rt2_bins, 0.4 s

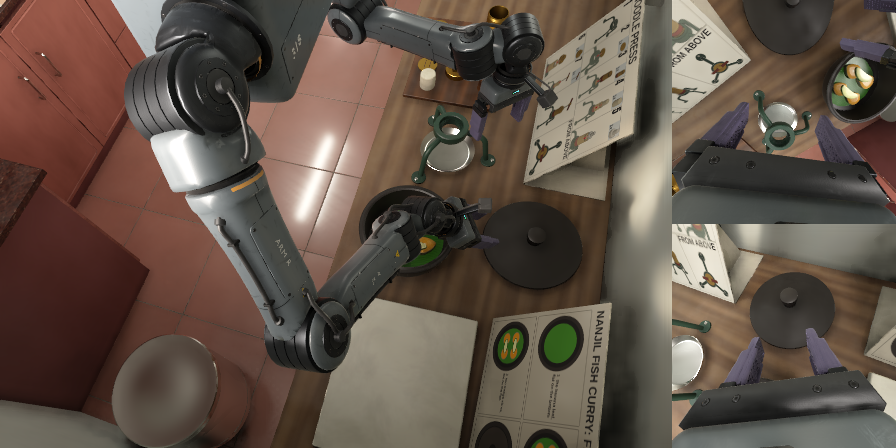R 413 -40 135, 60 35 -72, 50 -86 0, 60. L 390 156 242, 0 -12 -99, -72 -69 8, 94. Base. Camera 337 -529 1120, -22 39 -90, 95 28 -11

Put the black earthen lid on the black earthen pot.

0 187 144 119 130 125 139 92 128 128 128 128 128 128 0 128 128 128
